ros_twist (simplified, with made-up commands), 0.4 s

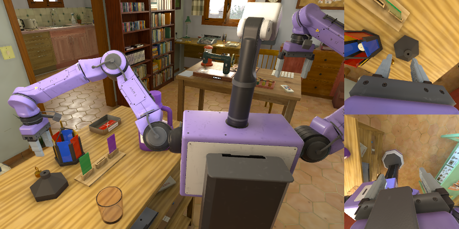R 336 -259 448, 0 0 -100, 0 -100 0, 94. L 102 705 188, 0 -6 -100, -100 0 0, 52. Base. Camera -529 163 706, 88 6 -47, 7 -100 1

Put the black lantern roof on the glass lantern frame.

right_twist: {linear: {x: 0.000, y: 0.000, z: 0.000}, angular: {x: 0.00, y: 0.00, z: 0.00}}
right_gripper: {position: 0.094}
left_twist: {linear: {x: -0.056, y: 0.014, z: -0.095}, angular: {x: 0.09, y: 0.02, z: 0.58}}
left_gripper: {position: 0.052}
cmd_vel: {linear: {x: 0.000, y: 0.000}, angular: {z: 0.000}}
